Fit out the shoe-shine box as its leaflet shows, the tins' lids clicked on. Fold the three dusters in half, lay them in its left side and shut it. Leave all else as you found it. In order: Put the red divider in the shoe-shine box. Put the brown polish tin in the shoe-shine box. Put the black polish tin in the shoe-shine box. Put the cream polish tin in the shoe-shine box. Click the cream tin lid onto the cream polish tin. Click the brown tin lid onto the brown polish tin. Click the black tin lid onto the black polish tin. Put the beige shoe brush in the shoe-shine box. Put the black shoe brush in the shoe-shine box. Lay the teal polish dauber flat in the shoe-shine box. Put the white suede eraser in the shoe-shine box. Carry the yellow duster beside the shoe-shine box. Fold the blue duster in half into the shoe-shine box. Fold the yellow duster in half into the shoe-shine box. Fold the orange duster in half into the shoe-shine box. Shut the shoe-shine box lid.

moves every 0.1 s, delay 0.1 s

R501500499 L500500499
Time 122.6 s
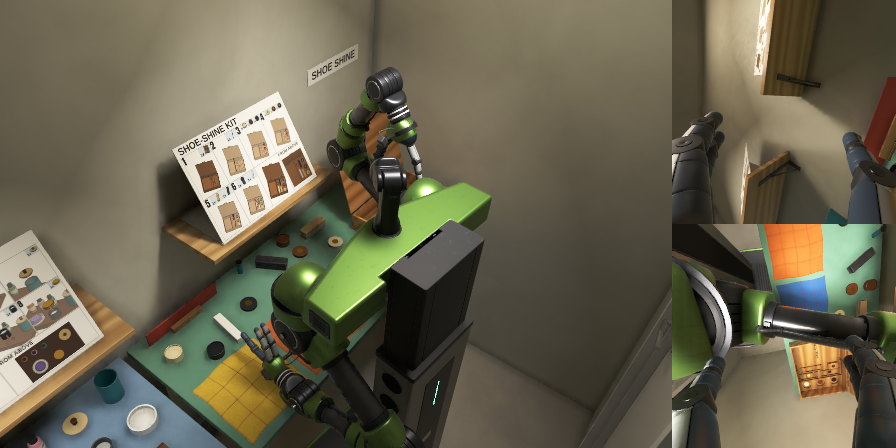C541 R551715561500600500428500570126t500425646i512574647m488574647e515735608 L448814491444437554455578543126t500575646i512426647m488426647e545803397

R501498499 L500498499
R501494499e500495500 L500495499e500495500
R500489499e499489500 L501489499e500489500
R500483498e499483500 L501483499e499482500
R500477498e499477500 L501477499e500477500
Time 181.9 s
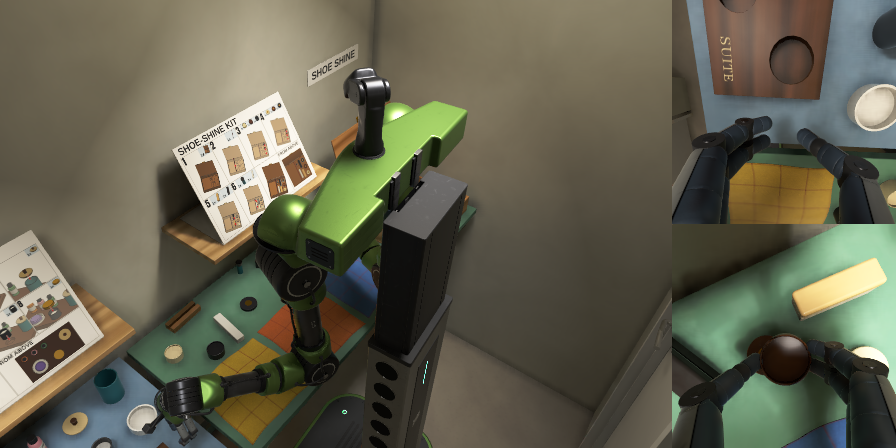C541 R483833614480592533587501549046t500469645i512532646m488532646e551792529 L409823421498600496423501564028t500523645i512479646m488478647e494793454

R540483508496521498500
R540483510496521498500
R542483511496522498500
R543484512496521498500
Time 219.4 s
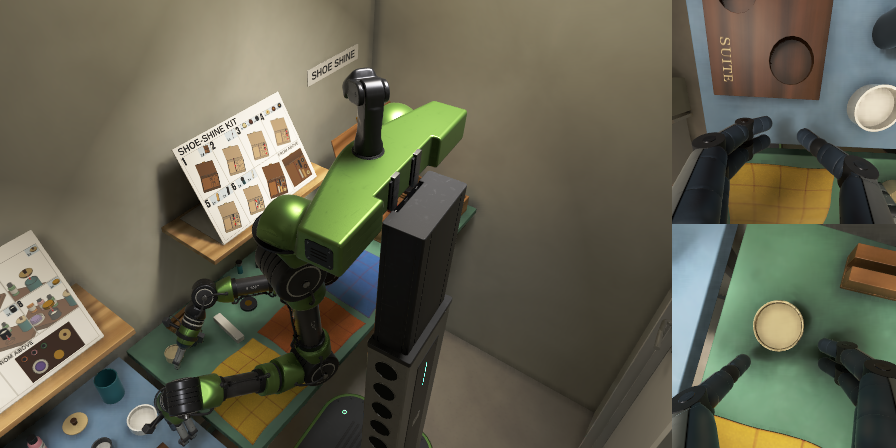C541 R390841493472596507525500597071t500456645i512543646m488544647e491777528 L409823421498600496423501564028t500523645i512479646m488478647e494793454

R483500506499499496500t500508499i500494500m500494500
R492500504t500503500i500498500m500498500
Rt500499500
Ri500502500
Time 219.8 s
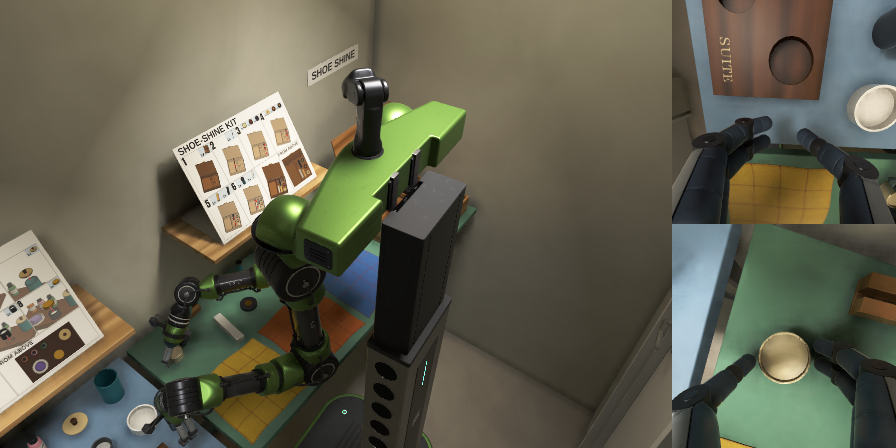C541 R384842495477597506524500597062t500461645i512540646m488540647e484771528 L409823421498600496423501564028t500523645i512479646m488478647e494793455

hold
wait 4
R502498500
hold
hold
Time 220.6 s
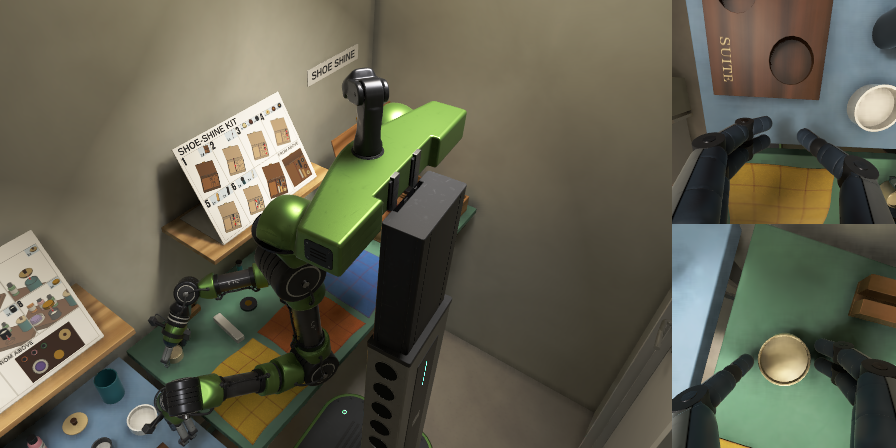C541 R384842495476597506524500597066t500458645i512541646m488541646e485771528 L409823421498600496423501564028t500523645i512479646m488478647e494793454

hold
Rt500504500i500496500m500496500
Rt500505500i500495500m500495500
Rt500505500m500495500
Rt500505500i500495500m500495500
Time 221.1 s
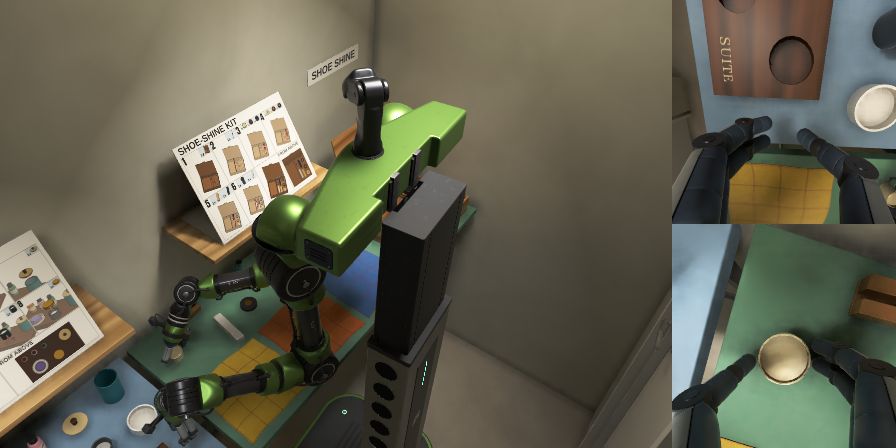C541 R384842495477597506524500597058t500462645i512537646m488537647e485771528 L409823421498600496423501564028t500523645i512479646m488478647e494793454

Rt500505500i500495500m500495500
Rt500505500i500495500m500495500
Rt500505500i500495500m500495500
Rt500499500i500500501m500499500
Rt500504499i500498500m500497499
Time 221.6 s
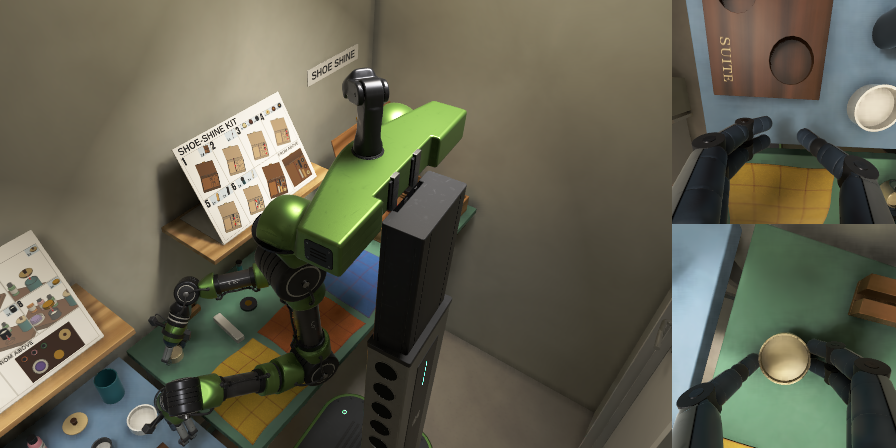C541 R384842495477597506524500597050t500466645i512533647m488532647e485771528 L409823421498600496423501564028t500523645i512479646m488478647e494793454

Rt500508498i500494499m500494499
Rt500512497i500491498m500492498
Rt500511498
Rt500511498m500491498
hold
Ri500491498
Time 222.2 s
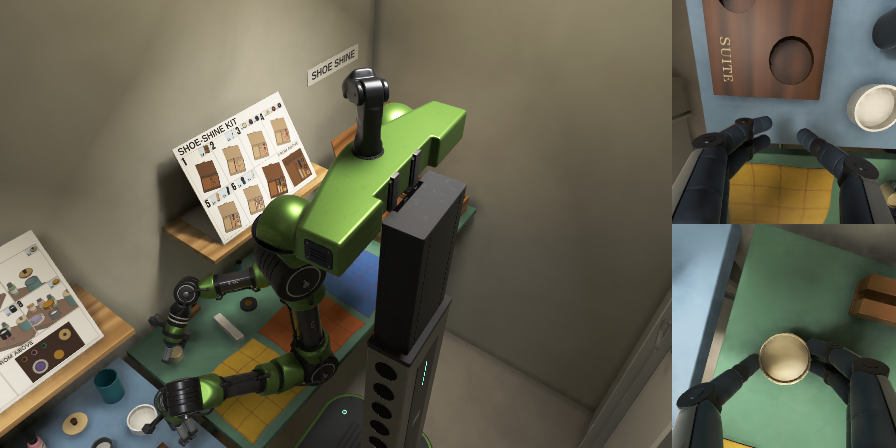C541 R384842495477597506524500597047t500468645i512532646m488532646e485771528 L409823421498600496423501564028t500523645i512479646m488478647e494793454

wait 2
R512495498500500503500
R524491496501501506500
R543488495502502507500
R555486496502502507500
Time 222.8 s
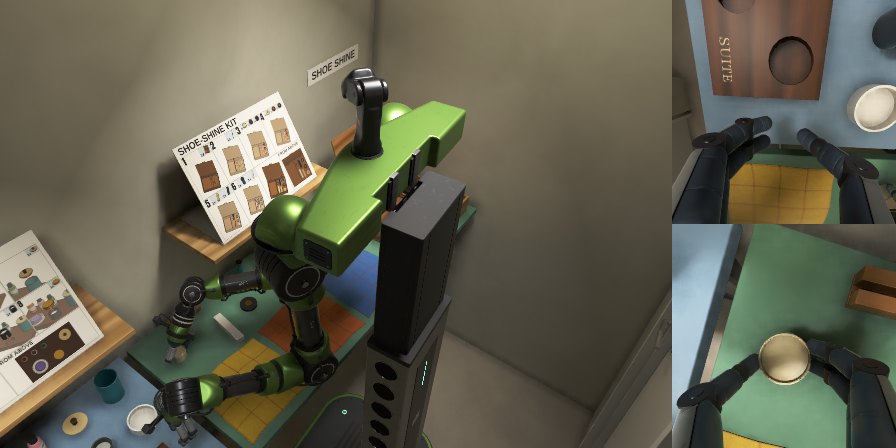C541 R390840494472596507525500597047t500468645i512532646m488532646e494778529 L408823421498600496423501564028t500523645i512479646m488478647e494793455

R563487501502502506500
R565488507501501505500
R561490518501502503500
R557491529
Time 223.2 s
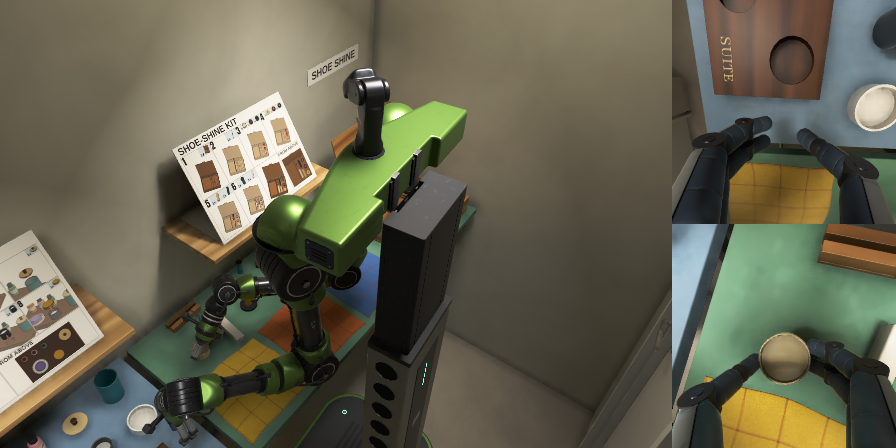C541 R411836495466594509527501596047t500468645i512532646m488532646e517789533 L409823421498600496423501564028t500523645i512479646m488478647e494793454

R552491538501502501500
R550492542
R549493544500502500500
R548495545500503499500
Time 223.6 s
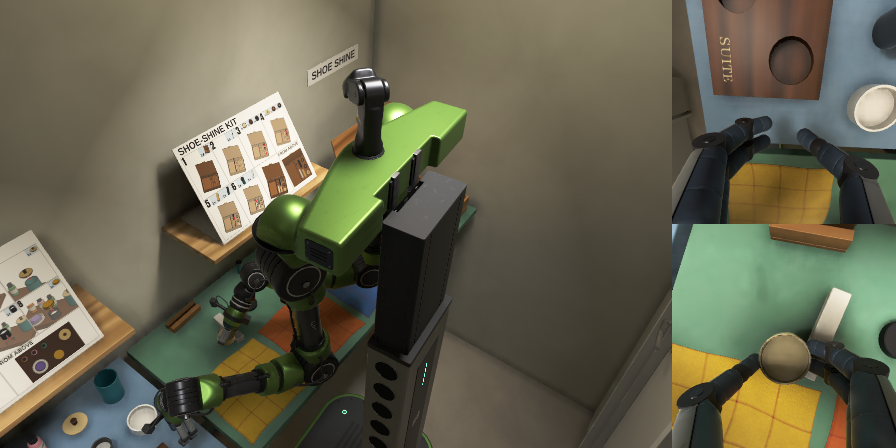C541 R428833509465593510528501596047t500468645i512532646m488532646e536793540 L409823421498600496423501564028t500523645i512479646m488478647e494793454

R545497548500504499500
R541499551501506499500
R535499554500508500500
R531500557500510500500
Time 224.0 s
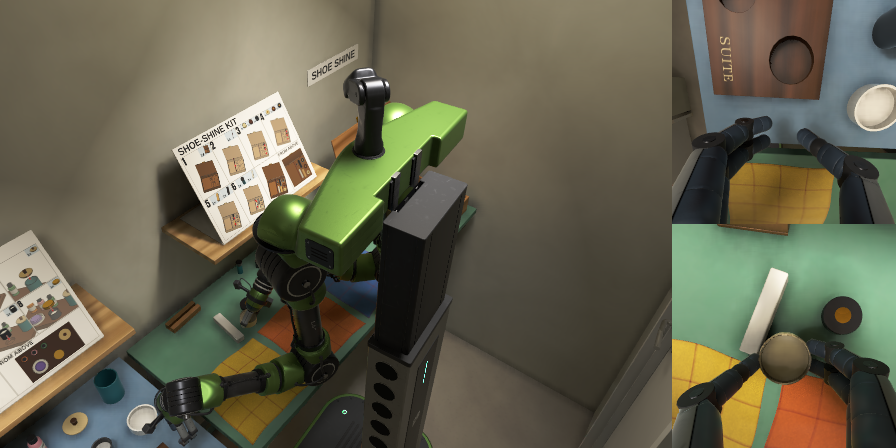C541 R442832526466593512534501594047t500468645i512532646m488532646e552793542 L409823421498600496423501564028t500523645i512479646m488478647e494793454

R527500559500511499500
R525500560501512499500
R524499560501513499500
R525499560501515499500
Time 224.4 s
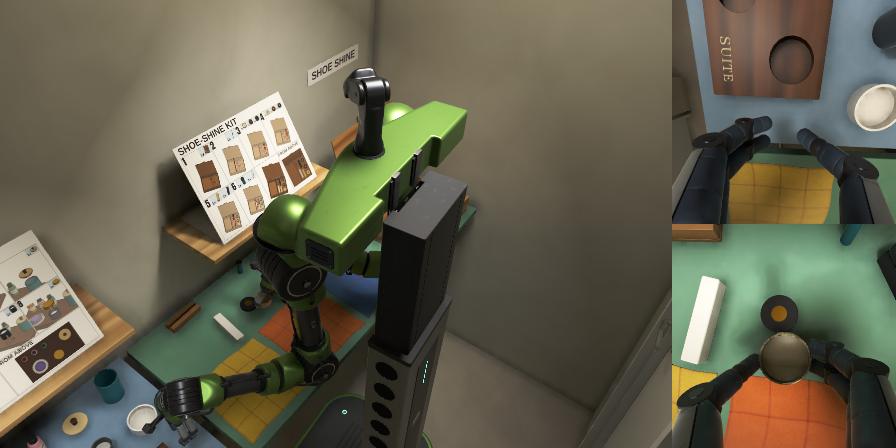C541 R450832546469594515546501589047t500468645i512532646m488532646e560792539 L409823421498600496423501564028t500523645i512479646m488478647e494793454

R528500558500515499500
R531500557500516499500
R534499555500517499500
R536499554500518499500
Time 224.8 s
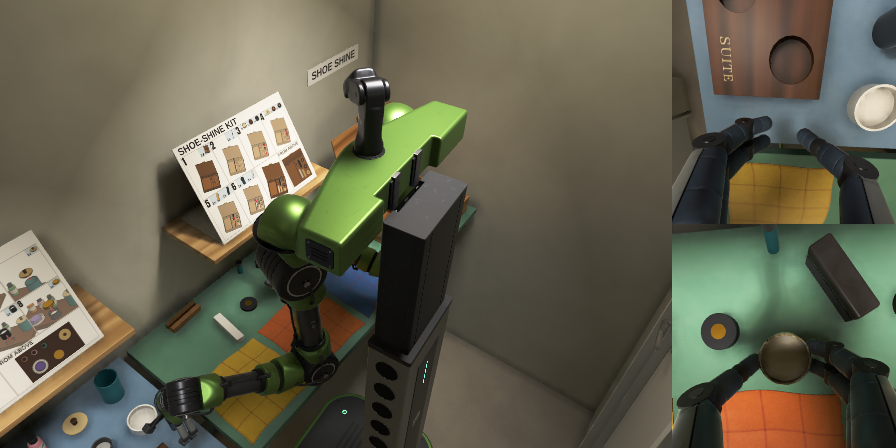C541 R460832566473594520561501579047t500468645i512532646m488532646e564791532 L409823421498600496423501564028t500523645i512479646m488478647e494793454

R537498553499519499500
R538498552499520498500
R538496551499521498500
R538496551499522498500
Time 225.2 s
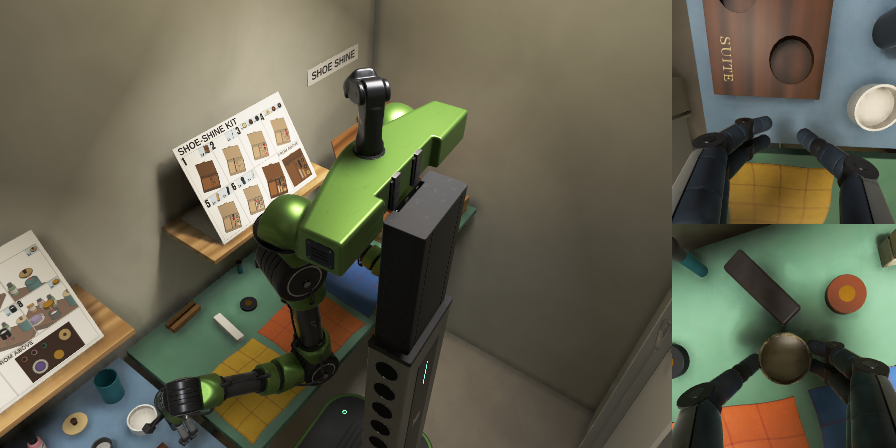C541 R473831584479595523578502563047t500468645i512532646m488532646e562790525 L409823421497600496423501564028t500523645i512479646m488478647e494793454

R538496549499522498500
R535496546499521498500
R525496532499515498500
R514498517
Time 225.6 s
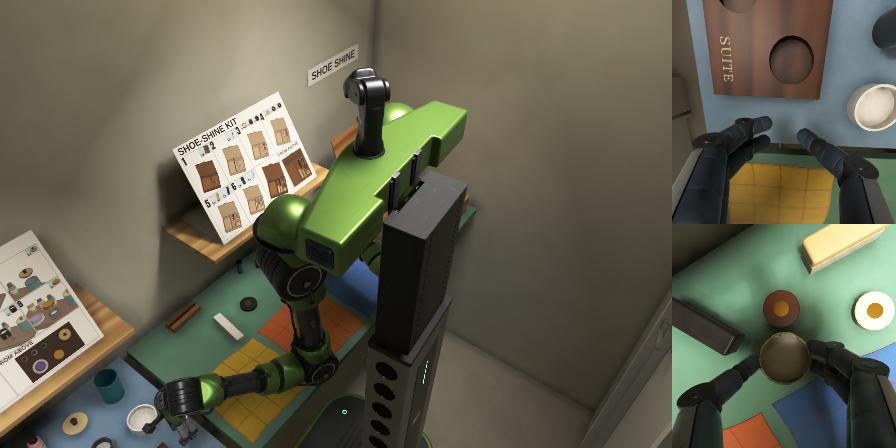C541 R484830599486596526590502543047t500468645i512532646m488532646e557791523 L409823421498600496423501564028t500523645i512479646m488478647e494793454

hold
R501500501
hold
hold
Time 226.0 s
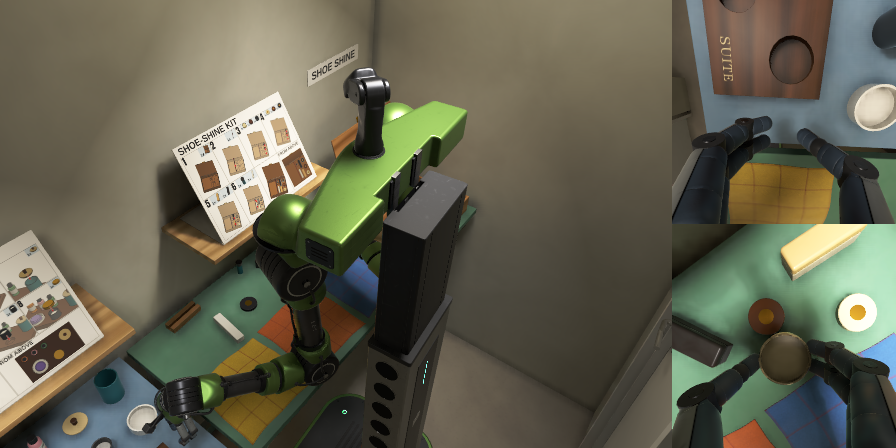C541 R485830601487596526591501541047t500468645i512532646m488532646e556791523 L409823421498600496423501564028t500523645i512479646m488478647e494793454

hold
hold
R500500500
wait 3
R512498514500507500500
R524496529499514500500
R535495540498520499500
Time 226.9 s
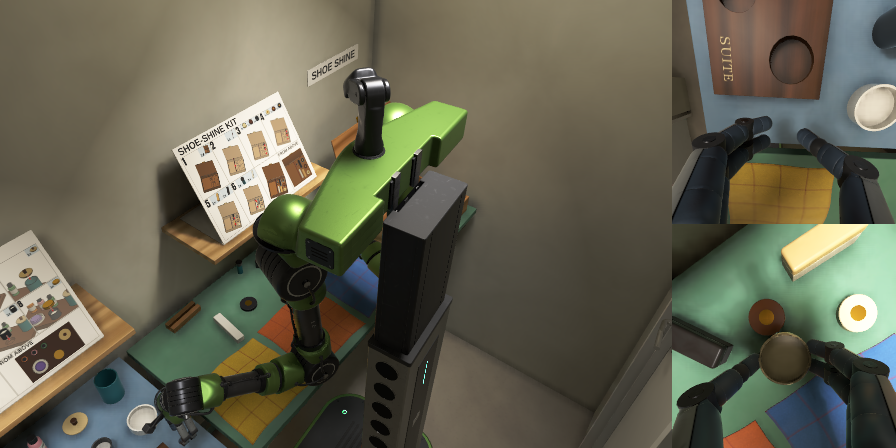C541 R487830603488596526593501538047t500468645i512532646m488532646e555791523 L409823421498600496423501564028t500523645i512479646m488478647e494793454

R538494543498522499500
R540493541498522499500
R541492539499522499500
R544490535499522499500
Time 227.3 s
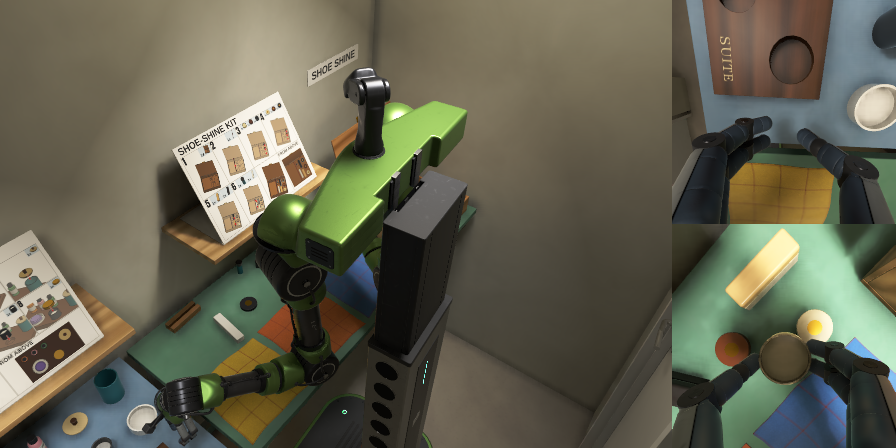C541 R499828617495597525599501514047t500468645i512532646m488532646e549792527 L409823421498600496423501564028t500523645i512479646m488478647e494793454

R546488531499522499500
R550486526499522499500
R553485522499521499500
R556485518499521500500
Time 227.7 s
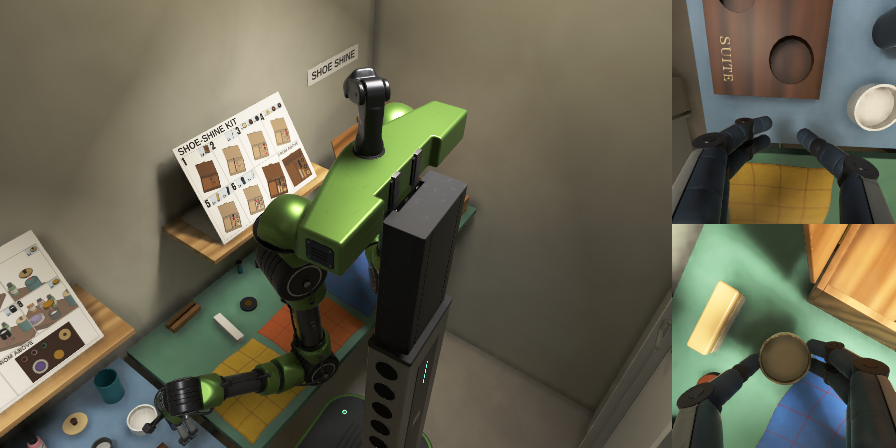C541 R515824628502597524599501488047t500468645i512532646m488532646e545793531 L409823421498600496423501564028t500523645i512479646m488478647e494793454

R558486516499522500500
R559487516499522500500
R560489516499522499500
R560493518499522499500
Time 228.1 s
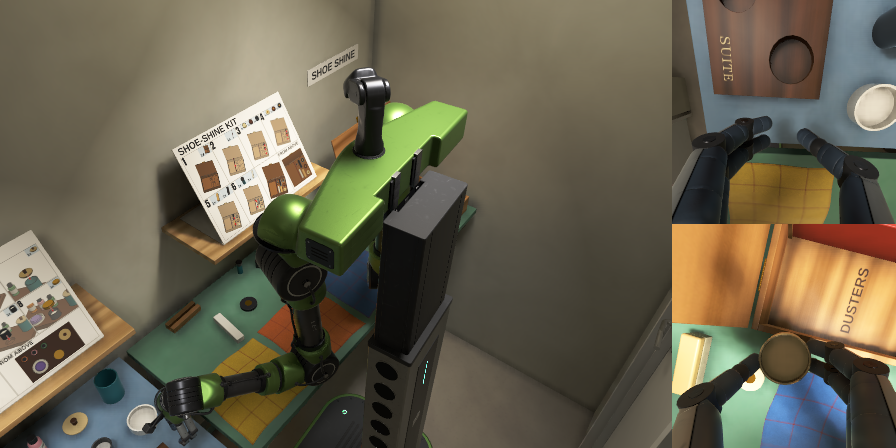C541 R534820634507597521593501464047t500468645i512532646m488532646e543793535 L409823421497600496423501564028t500523645i512479646m488478647e494793454

R560497520500522499500
R560499520500522499500
R560500521501521498500
R561500520500521498500
